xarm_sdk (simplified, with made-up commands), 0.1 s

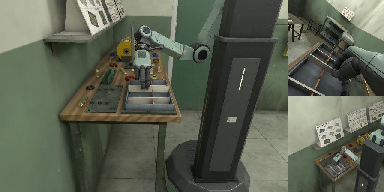R -198 465 60, -13 0 -99, -99 5 13, 0, tips 19 47 148, 30 64 150, 8 65 149, -13 52 67. Base. Camera -1053 483 407, 90 -2 -43, -1 -100 2
arm.set_servo_cartesian([-198.2, 464.7, 60.4, 172.8, -0.3, -92.7])
arm.set_gripper_position(0)
arm.move_thumb(19.5, 46.7, 148.4)
arm.move_index(29.6, 63.8, 150.1)
arm.move_middle(8.3, 65.0, 149.3)
arm.move_ring(-13.4, 51.7, 67.1)
base.move(0.0, 0.0, 0.0)

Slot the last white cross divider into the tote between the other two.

arm.set_servo_cartesian([-197.5, 465.4, 56.3, 172.9, -1.0, -92.7])
arm.move_thumb(22.8, 66.5, 141.3)
arm.move_index(27.5, 52.3, 145.3)
arm.move_middle(6.9, 57.4, 145.5)
arm.move_ring(-13.3, 51.8, 67.0)
